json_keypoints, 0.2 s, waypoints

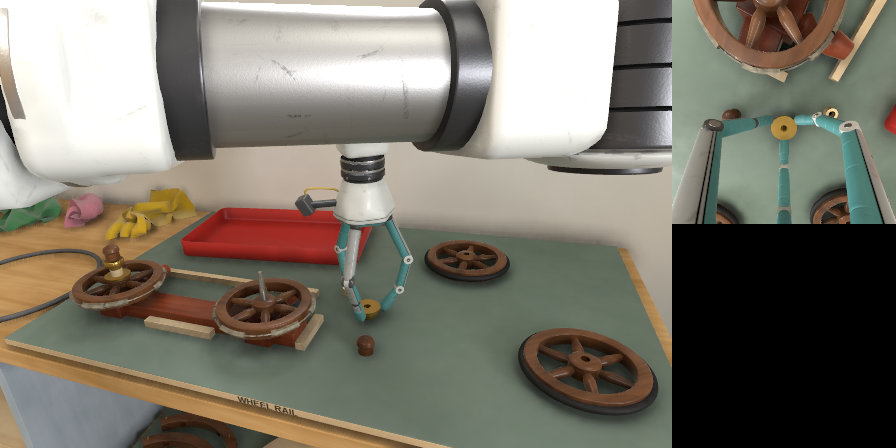R 490 -310 36, 0 0 -100, 100 -7 0, 36, tips 0 -25 199, 21 13 199, -21 13 199. Base. Camera -73 -492 415, 86 34 -38, 35 -94 -6
{"arm": {"points": [490.2, -310.0, 155.8, 462.2, -307.7, 35.8, 518.2, -311.4, 35.8], "thumb": [0.0, -24.7, 198.8], "index": [20.6, 12.7, 199.2], "middle": [-21.0, 12.6, 199.4]}, "base": [0.0, 0.0, 0.000]}

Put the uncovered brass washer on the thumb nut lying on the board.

{"arm": {"points": [490.4, -310.5, 161.9, 460.9, -307.9, 41.9, 519.8, -312.1, 41.9], "thumb": [0.0, -24.9, 198.7], "index": [22.5, 13.3, 199.2], "middle": [-22.5, 13.6, 199.4]}, "base": [0.0, 0.3, 0.000]}
